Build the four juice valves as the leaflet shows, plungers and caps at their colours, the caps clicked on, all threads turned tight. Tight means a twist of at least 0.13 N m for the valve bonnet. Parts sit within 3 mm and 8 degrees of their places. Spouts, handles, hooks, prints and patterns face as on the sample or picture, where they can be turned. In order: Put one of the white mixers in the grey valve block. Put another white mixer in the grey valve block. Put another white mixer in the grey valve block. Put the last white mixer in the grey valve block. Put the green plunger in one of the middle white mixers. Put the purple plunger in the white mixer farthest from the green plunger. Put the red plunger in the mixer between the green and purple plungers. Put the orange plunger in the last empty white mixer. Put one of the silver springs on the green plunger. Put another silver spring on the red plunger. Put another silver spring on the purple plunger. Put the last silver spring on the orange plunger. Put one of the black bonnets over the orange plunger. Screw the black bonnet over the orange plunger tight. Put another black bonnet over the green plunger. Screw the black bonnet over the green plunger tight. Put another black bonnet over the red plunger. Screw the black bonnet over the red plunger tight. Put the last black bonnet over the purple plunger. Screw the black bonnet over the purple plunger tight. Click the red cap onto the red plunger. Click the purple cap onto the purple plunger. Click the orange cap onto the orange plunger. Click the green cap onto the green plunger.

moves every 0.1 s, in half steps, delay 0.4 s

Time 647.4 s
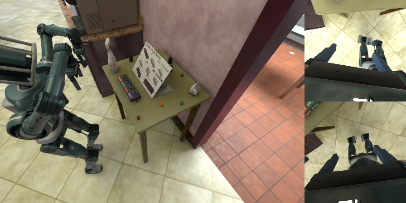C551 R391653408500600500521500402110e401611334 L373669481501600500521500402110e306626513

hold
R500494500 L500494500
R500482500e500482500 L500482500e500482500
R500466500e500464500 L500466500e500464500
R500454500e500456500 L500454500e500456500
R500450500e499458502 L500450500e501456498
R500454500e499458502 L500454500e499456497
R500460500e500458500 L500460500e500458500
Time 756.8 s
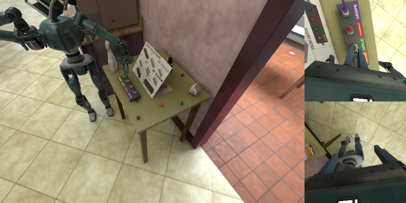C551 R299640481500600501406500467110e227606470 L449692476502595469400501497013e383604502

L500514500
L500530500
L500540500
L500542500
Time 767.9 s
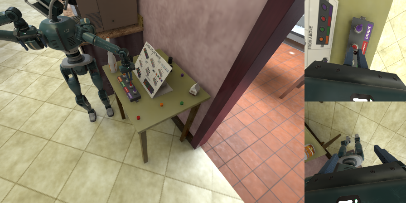C551 R298640481500600501406500467110e227606469 L458697459513596477412501453013e382621493

L500514500
hold
hold
hold
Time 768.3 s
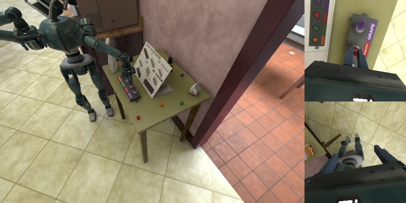C551 R298640481500600501406500467110e227606469 L458705459513596477412501453013e383625492

hold
L501480502500502500500
L499458504502504499500e496470509
L498442515503514497500e491460513
L497438528505524495500
L497448534507530494500
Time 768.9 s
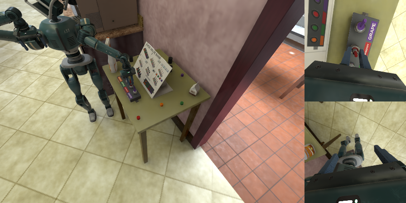C551 R298640481500600501406500467110e227606469 L458706459514596477412501453024e383626491

L495462536509534494500
L494476539510536491500
L496482538508536492500
L496486538509536494500
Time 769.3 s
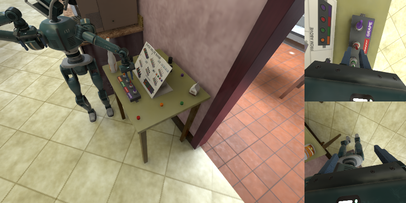C551 R298640481500600501406500467110e227606470 L457695463514596478408505462024e381619494

L496490540509536494500
L496492540509536494500
L494494539511536493500e497476511
L494498539511536493500
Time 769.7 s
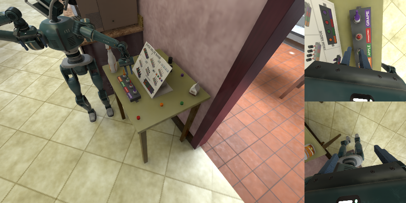C551 R298640481500600501406500467110e227606470 L456688472514597480401513492024e378611497

L496498538509536494500
L496500540509536494500
L494500541509536494500
L494500539509536495500
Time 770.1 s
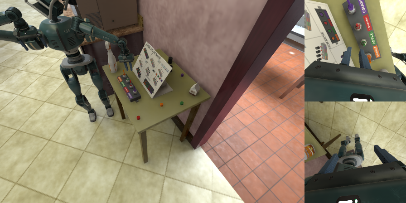C551 R298640481500600501406500467110e227606470 L455686480514597483403517517024e378608498

L496502538509536495500
L496504538509538494500
L494504541509538495500
L494504541509536495500e507480519
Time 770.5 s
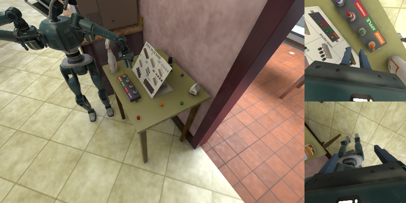C551 R298640481500600501406500467110e227606469 L454686489515598485412520544024e377603501

L496506540509536495500e510480520
L496506538511536495500e509482518
L496506538509536495500
L494508539510536497500
